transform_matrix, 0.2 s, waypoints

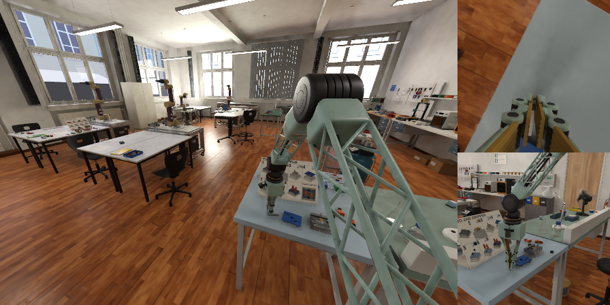R 855 152 60, 3 0 -100, 98 19 3, 5. Base. Camera 70 232 760, 90 21 -38, 23 -97 0
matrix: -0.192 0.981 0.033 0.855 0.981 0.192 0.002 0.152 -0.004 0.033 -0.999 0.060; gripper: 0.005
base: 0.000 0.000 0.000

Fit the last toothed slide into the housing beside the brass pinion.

matrix: -0.132 0.989 0.067 0.863 0.991 0.131 0.007 0.104 -0.002 0.068 -0.998 0.090; gripper: 0.000
